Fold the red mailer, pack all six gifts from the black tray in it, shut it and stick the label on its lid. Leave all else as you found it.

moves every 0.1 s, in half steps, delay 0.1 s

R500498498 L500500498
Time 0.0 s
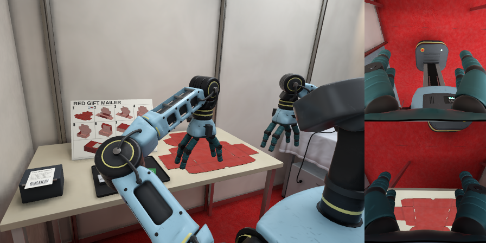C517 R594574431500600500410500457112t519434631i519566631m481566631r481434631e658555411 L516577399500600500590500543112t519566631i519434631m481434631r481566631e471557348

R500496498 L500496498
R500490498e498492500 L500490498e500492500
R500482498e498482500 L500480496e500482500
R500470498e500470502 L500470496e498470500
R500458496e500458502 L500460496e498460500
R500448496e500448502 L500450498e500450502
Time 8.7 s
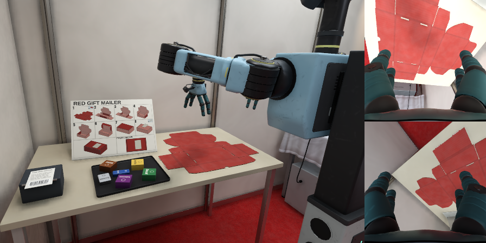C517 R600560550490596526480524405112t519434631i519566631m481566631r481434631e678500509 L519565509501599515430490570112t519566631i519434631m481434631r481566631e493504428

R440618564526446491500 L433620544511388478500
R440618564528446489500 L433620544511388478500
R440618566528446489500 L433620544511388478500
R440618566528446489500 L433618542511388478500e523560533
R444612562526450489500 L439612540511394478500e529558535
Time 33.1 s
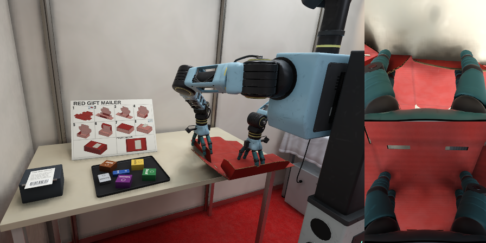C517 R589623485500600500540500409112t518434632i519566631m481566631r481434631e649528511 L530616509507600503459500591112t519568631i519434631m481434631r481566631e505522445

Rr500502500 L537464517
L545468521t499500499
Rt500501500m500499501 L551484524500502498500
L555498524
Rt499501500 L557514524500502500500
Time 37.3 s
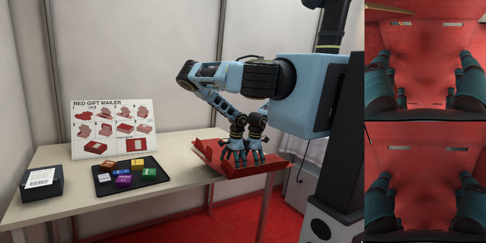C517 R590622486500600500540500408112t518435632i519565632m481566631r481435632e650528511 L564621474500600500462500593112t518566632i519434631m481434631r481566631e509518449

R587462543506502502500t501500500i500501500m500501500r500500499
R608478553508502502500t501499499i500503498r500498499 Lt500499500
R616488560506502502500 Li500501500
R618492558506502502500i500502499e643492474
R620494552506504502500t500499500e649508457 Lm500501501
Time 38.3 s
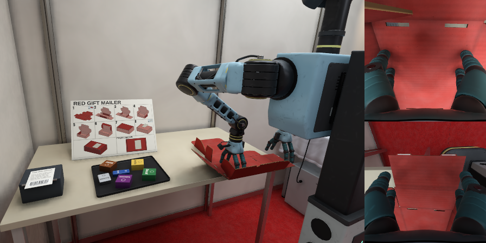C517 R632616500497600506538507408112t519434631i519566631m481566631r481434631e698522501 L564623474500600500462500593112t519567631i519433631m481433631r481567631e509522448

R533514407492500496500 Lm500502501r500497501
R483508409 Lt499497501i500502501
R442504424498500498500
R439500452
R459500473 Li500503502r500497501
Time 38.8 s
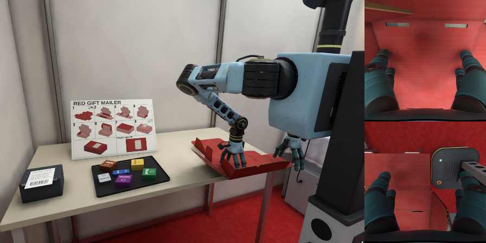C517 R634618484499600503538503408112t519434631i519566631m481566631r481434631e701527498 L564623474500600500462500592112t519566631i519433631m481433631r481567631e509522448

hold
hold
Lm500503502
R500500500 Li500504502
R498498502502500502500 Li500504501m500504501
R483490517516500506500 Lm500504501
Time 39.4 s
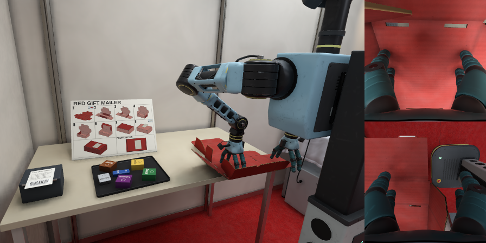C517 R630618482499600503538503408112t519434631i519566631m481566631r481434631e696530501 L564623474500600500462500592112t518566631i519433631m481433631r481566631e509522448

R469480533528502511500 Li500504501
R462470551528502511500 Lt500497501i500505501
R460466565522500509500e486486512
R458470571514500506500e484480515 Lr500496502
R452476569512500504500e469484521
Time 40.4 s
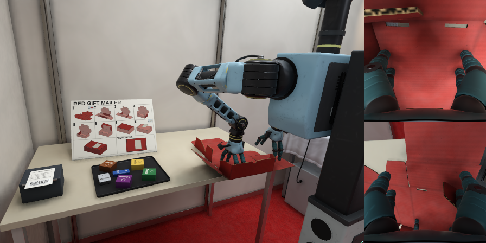C517 R613611500491597523537525410112t519434631i519566631m481567631r481434631e685528507 L564623474500600500462500592112t519566631i519433631m481433631r481567631e509522448

R429504452504500502500e413528515
R444508434e420528510
R458510427
R474508443 Li500506502
R487504466
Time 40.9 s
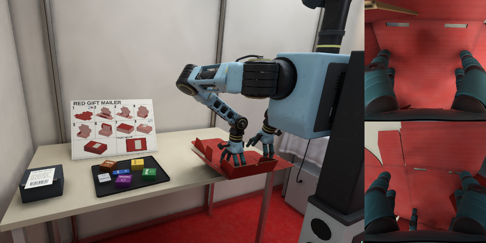C517 R600612491490596526537528411112t519434631i519566631m481565631r481434631e669534509 L564623474500600500462500592112t518566631i519433631m481433631r481566631e509522449

Rm500501500
hold
Rm500502500 Lt500496502
hold
Rm500503500 Lm500505501
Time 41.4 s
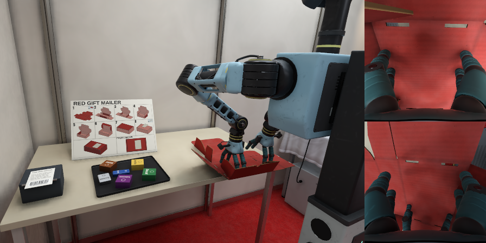C517 R598613486490596526537528411112t519434631i519566631m481564631r481434631e666536509 L564623474500600500462500592112t518567631i519434631m481434631r481566631e509522448

Lt500495501
R502496500 Li500506502
R508474498m500502499 Lm500505502r500494502
R516446497
R526414495
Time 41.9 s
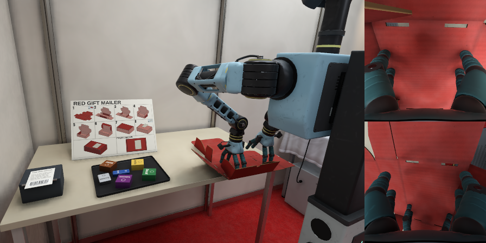C517 R598612487489596526536528411112t519434631i519566631m481566632r481434631e666535509 L564623474500600500462500593112t519566631i519433631m481434630r481566631e509522449

R534400501498500502500m500502499 Li500507502
R541416533490498514500m500502499
R546446571481496525500m500501499
R549474606475494539500 Lm500506503
R550490626473492547500m500499500 Li500507503
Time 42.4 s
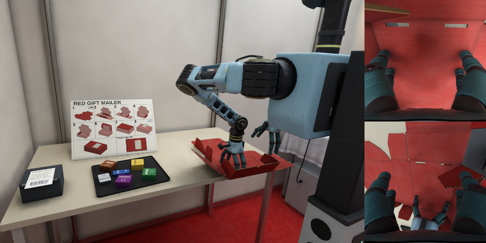C517 R605596490484596521536526410112t519434631i519566631m481568631r481434631e682526508 L564623474500600500462500593112t519566631i519434630m481433631r481566631e509522449

R550498636472492551500 L502514496508500502500
R548502642472494553500 L502512494516500506500r500494503e498518496
R542512643472494553500 L502508494522500509500t499496503e494528490
R534524643474494553500 L502508492528500511500t499496502m500507502
R514546630476492555500 L500508492530500513500i500508503
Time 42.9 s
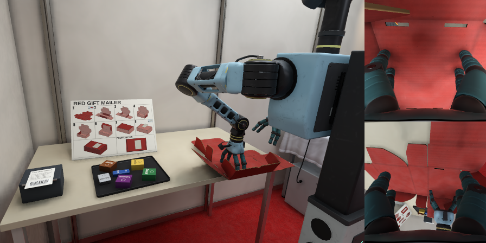C517 R613596514454589499535517408112t519434631i519566631m481567631r481434631e707521494 L564622474498600505462495592112t519565631i519433631m481433631r481566632e508523448

R494568616480490555500m500499500 L500508494530500513500t500497501
R479588603484488556500 L500510496524500511500r500495501
R469594593486488554500
R472572565491492542500
R481542533 Lr500496501
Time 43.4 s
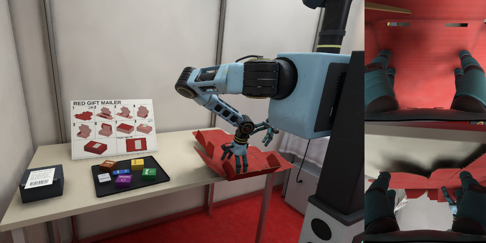C517 R613609537427565481538515408112t519434631i519566631m481566631r481434631e696534499 L565621473492598518463480591112t519565632i519434631m481434631r481565632e508525447

Li500507503
Lt500498500m500506503r500497501
hold
hold
R468502487498498506500 Lm500505502r500497501
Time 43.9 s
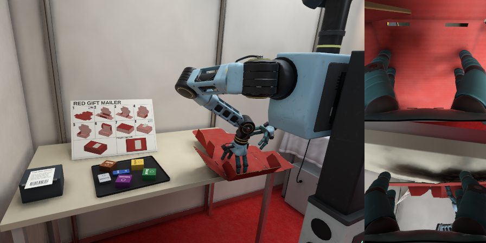C517 R610614542420556478537517409112t519434631i519566631m481566631r481434631e690541500 L565621473492598519463479591112t519565631i519434631m481435631r481565631e508525447

R439502474496498510500 Lt499498501
R415504465496498514500 Lr500498501
R409502463496498510500 Li500506502
R419500467500500500500 Lt500498501m500504502
R433496472504502486500e481482517
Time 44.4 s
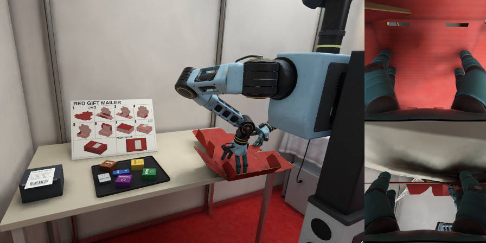C517 R600614537418551476537517409112t519434631i519566631m481566631r481434631e685544501 L565621473492598519463479591112t518566631i519435632m481435632r481565631e508525447

R453490479511506470500e493452526 Lt500498501m500504501r500498501
R469488483517508459500
R478486485522508451500
R482486487522508447500 Li500505502m500503501
R482486487522508445500
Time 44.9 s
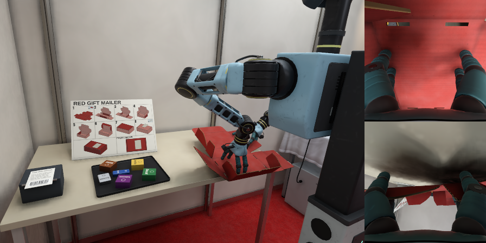C517 R591613534428567483537517408112t519433631i519566631m481566631r481433631e683536505 L565621473492598519463479591112t519566631i519435631m481435631r481566631e508525447

R484486490524510443500t500502500
R488488494524510443500t500502500e413400531 Lt499498500
R490488496524510443500t500502500e413422521 Lm500502501
R490490498524510441500t500501501i500501499e418454513
R488490498526510441500e418476507 Lt499499501i500504502
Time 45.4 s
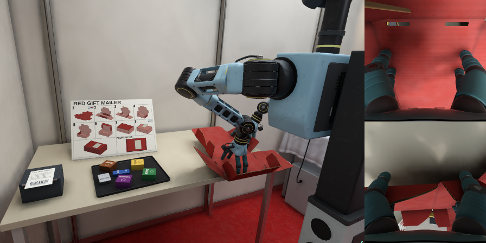C517 R589612532456590498537516408112t519434631i519566631m481566631r481434631e671517512 L565621473492598519463479590112t519566631i519435631m481435631r481566631e508525447

R488492498524508445500e418490503
R488496500520508451500e420496500 L496516502504500500500t499499501m500502501
R492502502507506464500 L496518502498500498500i500504501m500501501
R496510506497502478500 L496522504490500496500
R500516508486500490500 L496524506484500494500
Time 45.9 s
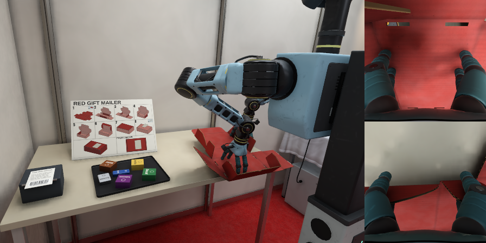C517 R588611532489599512537515408112t519435632i519566630m481566631r481434631e656514513 L565621473492598518463480591112t518566631i519434632m481435631r481566631e508525447

R500520510482500495500i500500501 L496524506480500491500r500498500
R500520510480500497500t499499499 L498524506478500491500m500501500
R502520508480500499500 L498524504480500491500
R500514506 L498522502486500494500
Rt500499500i500499500 Lt500499500
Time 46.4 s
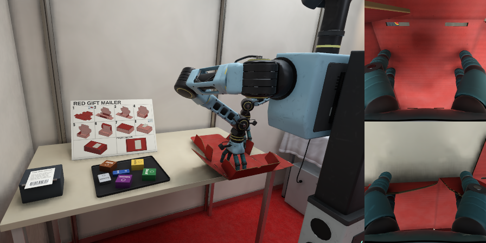C517 R588615534494600500537503407112t518435631i519567631m481566631r481434631e653519513 L564623474499600503462497592112t518566631i519434631m481434631r481565631e507525447

Rt500499500 Lr500499501
hold
Lm500501501
Li500503502
R498498498500498500500 Lr500498501
R490484500t501500500 Lm500501501
R480470499498496502500i500501499
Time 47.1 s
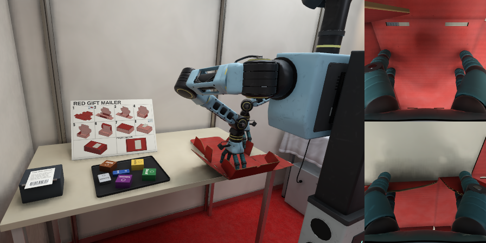C517 R588616534493600497537500407112t518434631i519565631m481566631r481434631e653521512 L564623474500600500462500592112t518566631i519434631m481434631r481566631e507525447

R466464495 Lm500501500
R456470489500496502500 Li500504501
R451484482i500501500 Lt500499501
R447500480t499499500
R447514478500500498500
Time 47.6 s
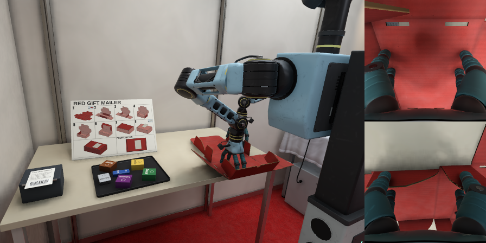C517 R582611533492600497539500408112t519434631i519566631m481566631r481434631e649519512 L564623474500600500462500592112t518566631i519434631m481434631r481566631e507525447

R449524476
R453534479502500494500
R459542481504500492500t498500500 Lm500500501
R467548483506500490500
R472548487506500490500
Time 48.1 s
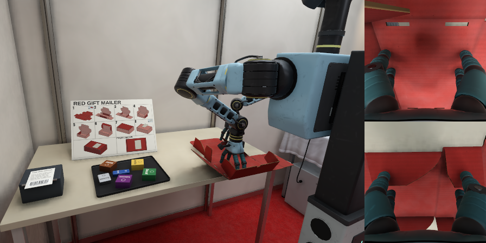C517 R572615529495600497539499408112t519433631i519567631m481566631r481434631e639524509 L564623474500600500461500592112t519566631i519434631m481434631r481566631e507525447

R482536491504498492500
Rt499501500i500499500
Lm500500499
R500506498
Li500503501
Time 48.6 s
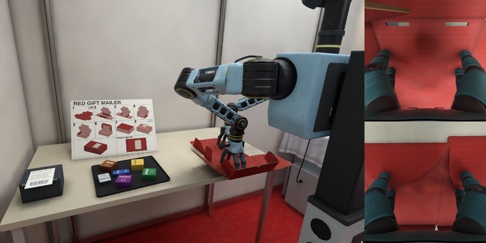C517 R569621527500600500540500408112t518433631i519567631m481566631r481434631e632528505 L564623474501600500461500592112t519566631i519434631m481434632r481566631e507525447

Rt500502500i500498501 Lt500498500
hold
hold
Rt500502501 L500474496t500498501i500503502
L500434492m500500501e486458494
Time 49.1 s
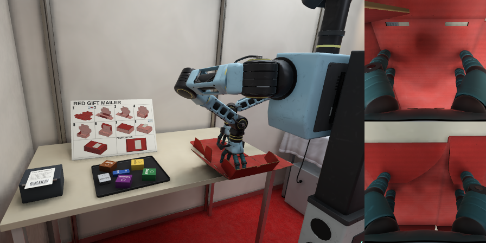C517 R569621527500600500540500408112t518434630i519567630m481566631r481434631e631528505 L564623474500600500461500592112t519566631i519434631m481434631r481566631e507525447

Ri500497502 L502398486500498500500e480436489
L509388472t500501500i500499500r500501500
Rt500501501i500496502 L522412443502498502500i500498499
Ri500495502 L533446419504500504500
L532494421502500502500
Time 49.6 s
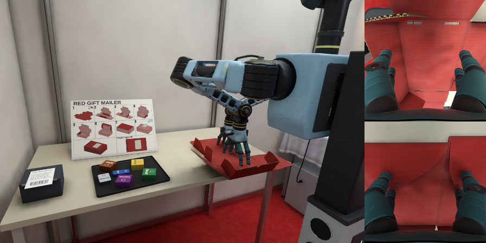C517 R569621527500600500540500408112t518434631i519567631m481566631r481434631e632528506 L566606469500600502460499592112t519566631i519435632m481434631r481566631e504515444

L524532443498500500500
L511558474490500498500
Ri500495501 L500566498484500494500
L491558520476500491500e508532504
L485544532470500487500e506524502
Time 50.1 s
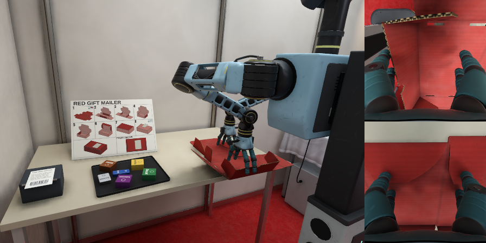C517 R569621527500600500540500408112t518434631i519567631m481566631r481434631e632528505 L569613461501600497460503592112t519566631i519434631m481434631r481566631e505519445

Ri500495502 L487532534470500485500m500501500e506520502
L489524530472500485500
L493520518478500489500
L496516510482500491500
Rt501502500i500494502 L498512504m500502500
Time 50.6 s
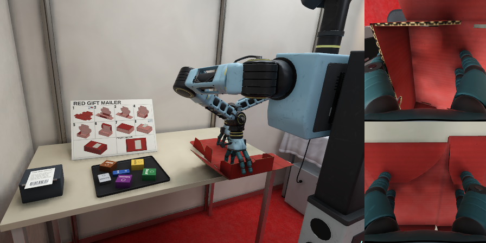C517 R569621527500600500540500408112t518434631i519567631m481566631r481434631e632528505 L567619466509597478462524589112t519566631i519433631m481433631r481566631e506524446

hold
hold
R500506502500502500500t500501501 L500514502492500498500
Lt500501500i500502501m500501501
Ri500497502 Lr500500499
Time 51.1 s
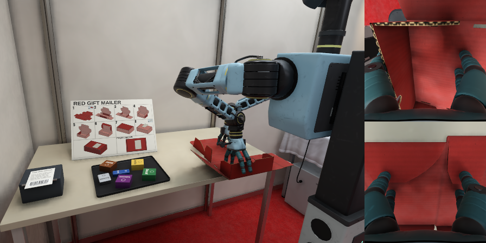C517 R569621527500600500540500408112t519434631i519565631m481566631r481434631e631529505 L567619466510597478462524589112t519565631i519433631m481434631r481566632e506524446

Lt500501499i500503501
hold
R502500502t500506500i500493500m500493500r500506500 Lt500502499i500504501
R504478502t500512500i500488499m500487500r500512500
R506450504i500489499m500488500r500512500
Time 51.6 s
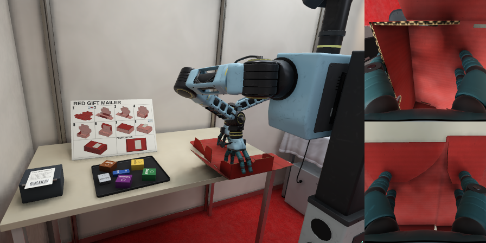C517 R569621527500600500540500408110t519437631i519563632m481562631r481437631e631528505 L567619466510597477461525589112t519565631i519434631m481433631r481566630e507524446

R512426506t500511500i500490500m500488500r500511500 L498514500
R518414507t500511500i500489500m500488500r500511500 Lm500503502r500500501
R538410509498500504500i500493500m500499500r500507500 Lt499502500
R556414512494500514500t500510500i500483500m500484500r500516500 Lr500500501
R564432502479500543500t500520498i500467496m500467495r500532496e649462531
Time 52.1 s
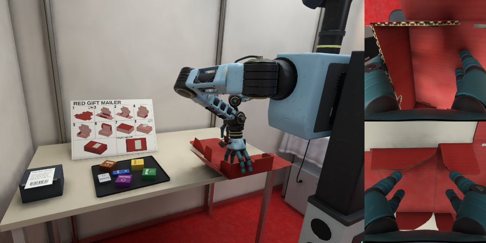C517 R572606528499600500539501408077t519454631i519548631m481548631r481453631e638519509 L567619466510597477461525589112t519566631i519435631m481433631r481566631e507524446

R562450486464498577500t500528496i500456490m500454489r500543490 Li500501501m500504501
R557466470453498601500t500496500i500507500m500507500r500493500
R551474464448500614500r500479502 Lm500504501
R551478466446502616500 Li500501501
R551482468446506618500i500513500
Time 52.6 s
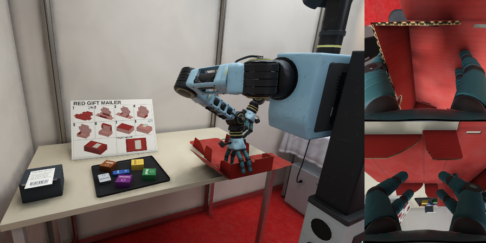C517 R582597522448581475541498409058t519461631i519535631m481534631r481465631e673521512 L568619466510597477461525589112t519566631i519434631m481435631r481567631e507524446

R551486468444508616500 Lt499501499r500499500
R549488472444510612500
R537490483459510585500
Li500503501m500501501
R510498500489506524500
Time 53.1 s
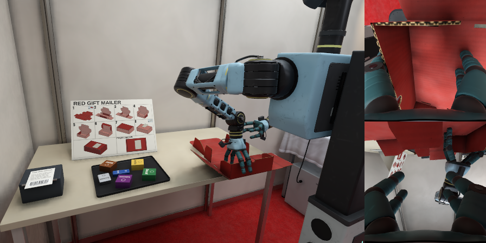C517 R590592516410518459541495409069t519457631i519543631m481542631r481458631e691545497 L568619466510597477461525589112t519566631i519433631m481435631r481567631e506524446

hold
R500502500 Lm500502501
Lr500498501
R498504502498500500500 Lm500503501
R492510508486500494500
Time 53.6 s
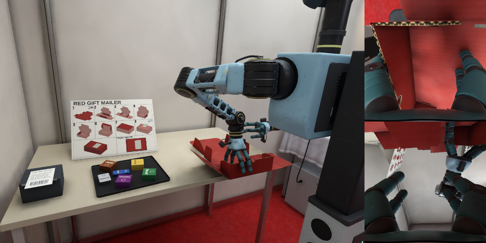C517 R591592515409510460539495408069t519457631i519543631m481542631r481458631e691548495 L568619466510597477461525589112t519566631i519434631m481433631r481567631e507524446

R486520516472498487500
R481528521461498483500 Li500503500
R477534523455500481500
R477534523455500481500
R477534521455500479500 Lt499501500r500498501
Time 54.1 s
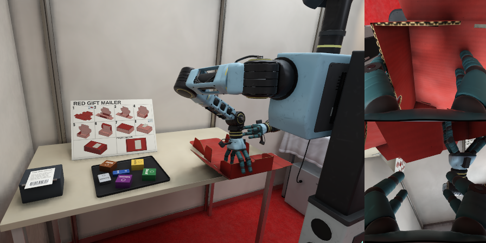C517 R588596519410510457539472412069t519457631i519543631m481542631r481457631e685550497 L567619466510597477461525589112t519566631i519436631m481434631r481566631e507524446

R482532515455500479500 Li500500501
R484530509455500479500
R486530504455500479500 Lt499501500r500498501
R488526498459500481500 Li500501501
R496520486480500491500
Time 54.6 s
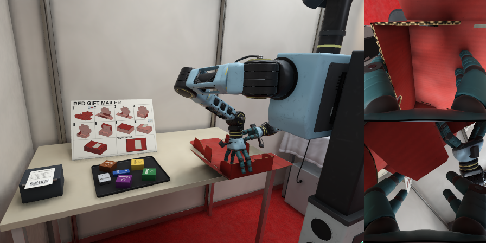C517 R585603521411508454533441426069t519457631i519543631m481542631r481457631e674553499 L567619466510597477461525589112t519566631i519434631m481434631r481566631e507524446

R507512472508500502500
R515500464530500513500 Lr500497502
R521490459541500517500e566486488
R523484453545500519500e570482486
R528482447545500519500t500502500 Li500503501r500497501
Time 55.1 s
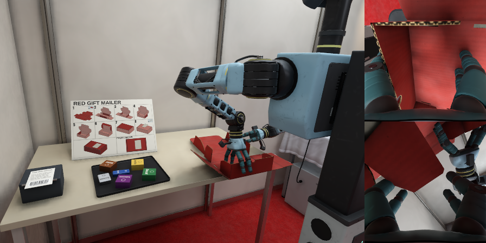C517 R586603516411509455535449421072t519455631i519543631m481542631r481457631e678554498 L567619466510597478461525589112t519566631i519433631m481434631r481566632e507524446

R530480441541500519500
R534480435539500517500t500505500
R534484429532500515500 Lm500503501
R534490425524498511500t500507501 Li500503501
R534496425
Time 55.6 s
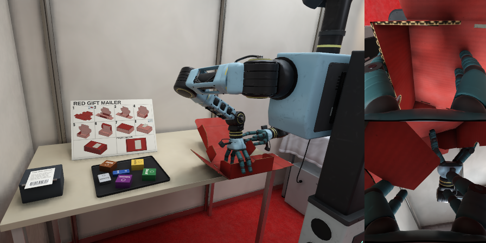C517 R592600504410511458539478410073t518454631i519543631m481542631r481457631e692550493 L567619466510597478462524589112t518566631i519434631m481434631r481566631e506524446

R534504427502500502500t500507501 Lm500503501
R530512437496500500500
R524520449496500500500 Lt499501499r500498500
R517524465502500502500t501504500
R511526478510500506500r500497500
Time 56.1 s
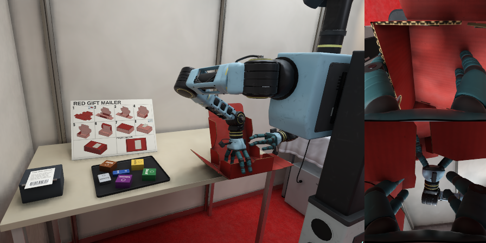C517 R598600492410511459539484410069t517458631i519543631m481542631r481460631e701547488 L568619466510597478462524589112t518567631i519435631m481435631r481566631e507524446

R506524488514500506500r500495500 Lt499500500i500501500r500497501
R504524494516500508500t502501500r500494500 Lm500501500
L498514500
R502516500504500502500t502499499r500493499 Lm500501501
Rt502498500r500493499 Li500500501
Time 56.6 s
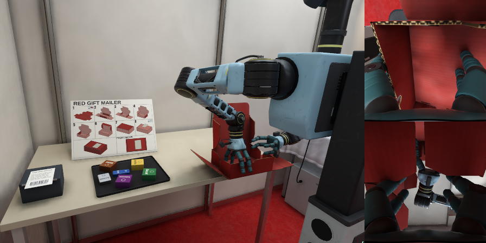C517 R599603489409511460540496409066t518461631i519543631m481542631r481460632e702549486 L568619466510597477462525589112t518567630i519435631m481435631r481567630e507525446

Rt502497500r500493499 Lm500500501r500496502
Rt502497500r500493499 Lt499499501
Rt501497500 Li500501500
Rt501497500
Rt501497500 Lm500503501
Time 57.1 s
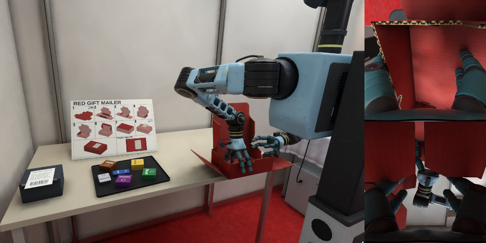C517 R599603489409511460540498409068t519458631i519543631m481542631r481457631e702548486 L568619466510597477462525589112t518567631i519434631m481433631r481567631e507525446

Lt500499500i500499500m500501500r500499500
Li500499500
Lm500501500
Rt501498500 Li500501500
Rr500496500
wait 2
Rt501498500 Lt500499501r500499501
Rr500497500
Rt501498499 L498506500t500493501i500507501r500492501
L498468500t500487500i500513500r500487500
Rr500498500 L494424498492498496500i500502500
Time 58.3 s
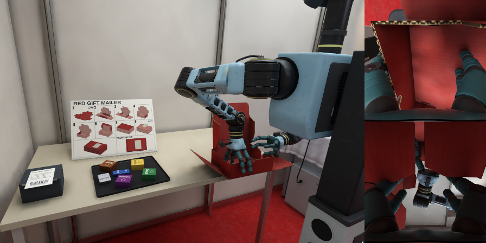C517 R599603489409511460540498409070t518457631i519543631m481542631r481456631e702548486 L568619466509597477462524589112t518566631i519435631m481433631r481566631e507525446

L482394487494492496500t500488500i500496500r500488500
L465392473496484496500t500488499r500488500
R500512502t502496500 L433412452498470496500t500488494r500487495
L408436435498458496500t500489489r500488489
Rt502496501 L390454423498448496500t500489499i500519503m500520504r500485501
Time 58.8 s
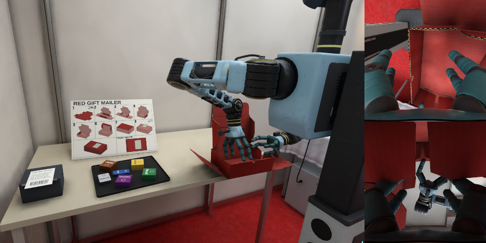C517 R599603489409511460540498409069t518458630i519543631m481542631r481456631e703548486 L563602463514596476456528585093t519545629i519435631m481434631r481546630e498516438

Rr500498500 L386466420500440494500t500501502i500504500m500505500r500500499
L388482426502422486500t500500496i500509499m500510499r500499495
Rt501497500 L390500437503402478500i500506498m500506498
Rr500499500 L392516443501386466500t500499494i500508499m500509499
L394524449495380458500i500510499m500510498
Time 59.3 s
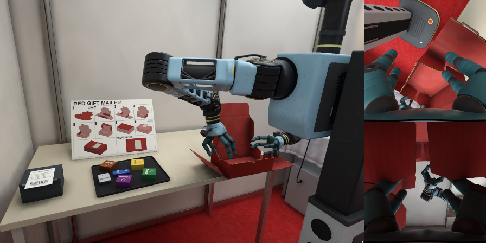C517 R599603489409511460540498408071t519456632i519543631m481542631r481456631e702548486 L541596449530595488425531558076t519538622i519446632m481446632r481538623e484514399

Rt501498499 L393530451490382450500i500510493m500511493
L393534455484388445500i500511489m500510489
L403546461484406445500t500492498i500514501m500514501r500488497
L417560469488426448500t500499500i500499500m500499500r500501500e504498484
L435580476495454458500t500501500i500500495m500500495r500502500
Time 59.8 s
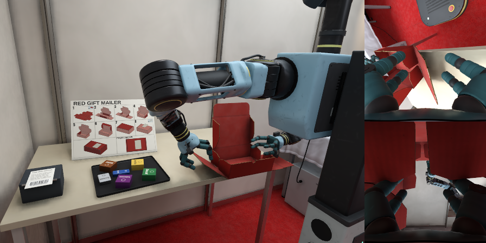C517 R599603489409511460540498408070t518457631i519543631m481542631r481457631e702548486 L521601439559579517421561490059t519537620i519462625m481462625r481536620e491519365

L452590485501476468500t500504501
Rr500499499 L470572493505490480500
L484542500
Ri500499500
hold
